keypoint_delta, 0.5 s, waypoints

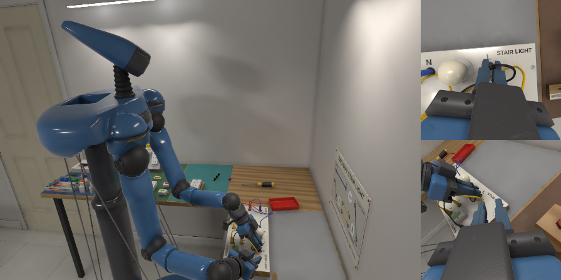R 121 763 742, 58 44 68, 70 16 -70, 19. L 156 829 874, 47 85 -22, -43 0 -90, 10. Base. Camera 888, -2 36 93, 100 6 0

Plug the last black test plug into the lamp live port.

R501501500 L500513501499503512491503493
